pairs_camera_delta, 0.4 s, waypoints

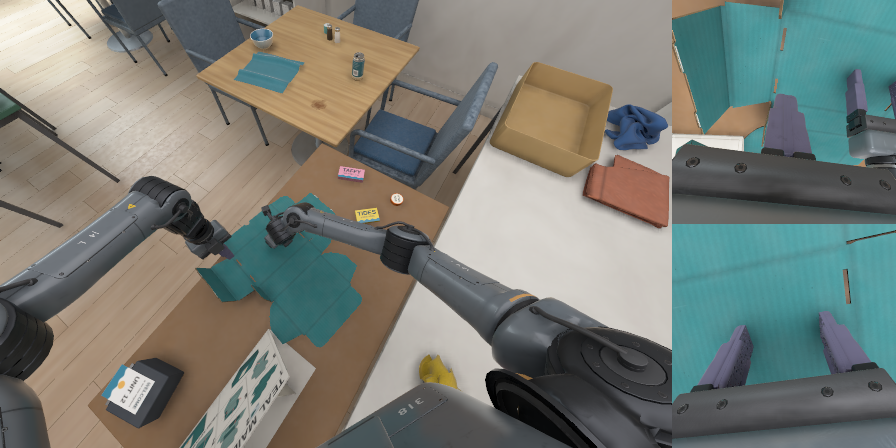R -215 49 847, -27 14 95, 70 -65 30, 70. L -335 93 695, 14 53 84, 70 -65 29, 0. Base. Camera 809, 0 -42 -91

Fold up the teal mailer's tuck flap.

R: position x=+1 y=+10 z=+14 rotation rx=-0.3 ry=+0.0 rz=+0.2 grip=-1 | L: position x=+38 y=+25 z=-5 rotation rx=-0.4 ry=-5.5 rz=-7.4 grip=+1 | base forward=+0 left=+0 turn_left=+0.0
